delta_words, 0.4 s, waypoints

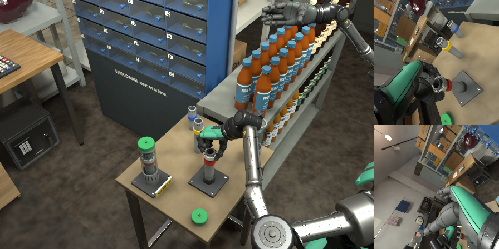R 284 462 962, -64 -12 -76, -77 6 64, 96, tips 15 -12 123, 21 106 124, 4 106 125, -13 107 122, -28 104 102. L 64 835 733, -17 97 -16, 71 1 -71, 40, tips 15 -18 124, 23 -74 125, 7 -73 125, -10 -42 56, -22 -42 51. Camera 996, -1 69 72, 100 2 0

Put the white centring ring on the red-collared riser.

R right 0 tipaway 0t500500500 L right 1 down 16 cw 1 tipleft 1 close 14t501489498i499506499m500507498r500500500l501500501
